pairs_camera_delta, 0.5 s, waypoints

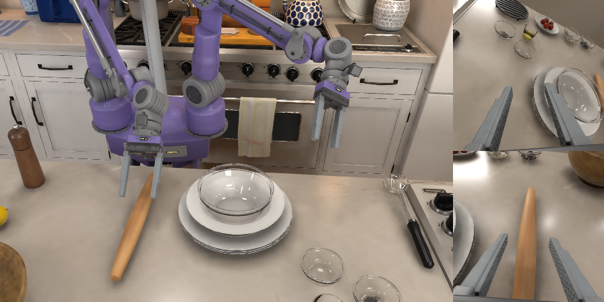R -208 97 906, -6 94 -34, -100 -5 5, 63. L 233 -28 911, -22 92 -33, -87 -34 -36, 48. Camera 661, 1 -83 -56

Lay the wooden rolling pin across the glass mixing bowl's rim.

R: position x=-2 y=+45 z=+0 rotation rx=-0.6 ry=-0.5 rz=-0.5 grip=-8 | L: position x=-1 y=+1 z=+0 rotation rx=+0.2 ry=-0.4 rz=+0.4
